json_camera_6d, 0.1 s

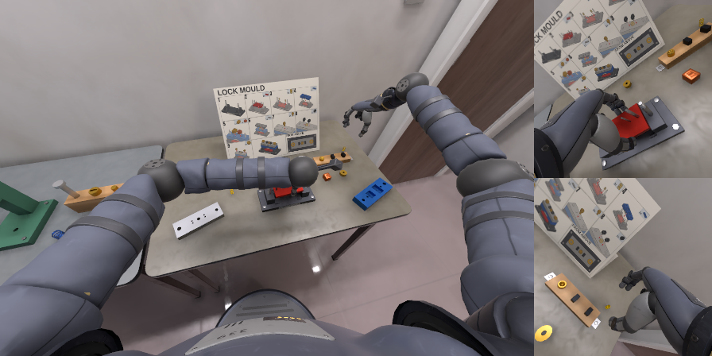R 344 -196 705, 0 64 77, -47 -68 56, 61, tips 15 8 124, 24 82 125, 6 86 125, -10 40 66, -21 39 60. L 80 25 625, 5 62 78, 24 75 -61, 50, tips 15 -12 124, 24 -77 125, 6 -77 125, -10 -43 56, -22 -41 51. Camera 564, 0 -63 -77
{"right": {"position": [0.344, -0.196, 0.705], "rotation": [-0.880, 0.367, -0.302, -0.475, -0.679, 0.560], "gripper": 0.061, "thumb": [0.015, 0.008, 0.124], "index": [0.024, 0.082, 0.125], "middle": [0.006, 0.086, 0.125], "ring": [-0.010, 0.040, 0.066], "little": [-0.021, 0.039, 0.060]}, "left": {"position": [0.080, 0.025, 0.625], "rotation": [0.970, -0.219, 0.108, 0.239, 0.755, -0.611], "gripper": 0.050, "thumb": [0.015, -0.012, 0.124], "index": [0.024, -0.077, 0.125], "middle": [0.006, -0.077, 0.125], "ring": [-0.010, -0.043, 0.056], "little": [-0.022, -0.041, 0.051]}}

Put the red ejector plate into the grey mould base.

{"right": {"position": [0.344, -0.196, 0.705], "rotation": [-0.880, 0.367, -0.302, -0.475, -0.679, 0.560], "gripper": 0.040, "thumb": [0.015, 0.020, 0.124], "index": [0.024, 0.070, 0.125], "middle": [0.006, 0.074, 0.125], "ring": [-0.010, 0.040, 0.066], "little": [-0.021, 0.039, 0.060]}, "left": {"position": [0.078, 0.027, 0.627], "rotation": [0.970, -0.219, 0.108, 0.239, 0.755, -0.610], "gripper": 0.035, "thumb": [0.017, -0.038, 0.120], "index": [0.023, -0.064, 0.123], "middle": [0.006, -0.064, 0.122], "ring": [-0.010, -0.043, 0.056], "little": [-0.021, -0.041, 0.051]}}
